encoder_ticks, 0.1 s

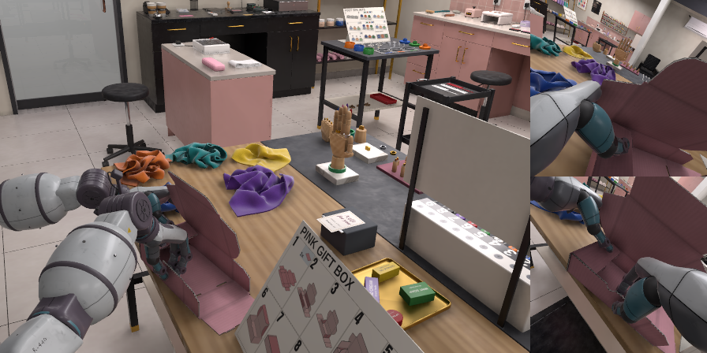R joints 19 40 -44 124 18 -68 33, 473 -94 48, -1 -1 -100, 92 40 -1, 0, tips 23 49 152, 29 71 153, 5 67 153. L joints -4 12 -16 117 -1 -38 80, 566 56 81, 47 -70 -54, -82 -57 1, 51, tips 22 -22 153, 30 -94 155, 6 -94 154. Torso joints 565. Base. Camera 223 -1066 794, 42 80 -44, 89 -45 3
2260,2509,1546,3457,2250,1271,2421,0,23,49,152,29,71,153,5,67,153,2002,2186,1861,3374,2032,1616,2955,51,22,-22,153,30,-94,155,6,-94,154,565,0,0,2048

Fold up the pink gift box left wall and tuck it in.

2272,2509,1552,3480,2265,1241,2422,3,23,47,152,29,74,153,5,70,153,1999,2177,1863,3372,2019,1615,2953,52,18,-21,153,30,-95,154,6,-94,154,565,0,0,2048
